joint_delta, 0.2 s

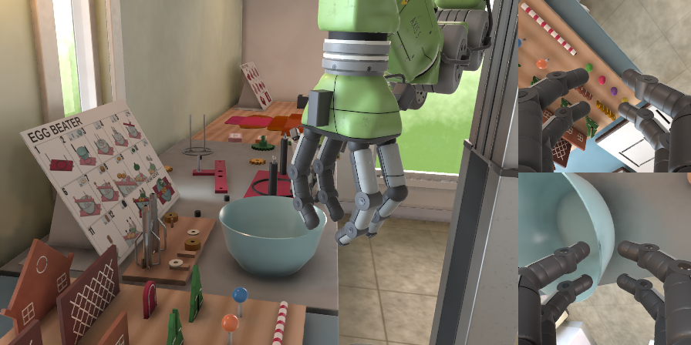R joints -55 -22 44 81 158 87 -31, 338 188 937, 25 43 -87, -43 -76 -50, 25, tips 18 -21 147, 18 20 146, -18 20 146, -18 -21 146. L joints 66 18 51 46 113 156 1, 288 669 1085, 0 0 -100, -70 72 0, 30, tips 19 23 146, 18 -23 146, -18 -22 146, -18 22 146. Torso joints 836. Base. Camera 313 1099 1269, 13 -94 -31, -99 -15 3

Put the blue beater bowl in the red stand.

R498530473468513462516501t500500500i500501500m500501500r500500500 L500501499500500500500499t500500500i500500500m500500500r500500500 B500500500
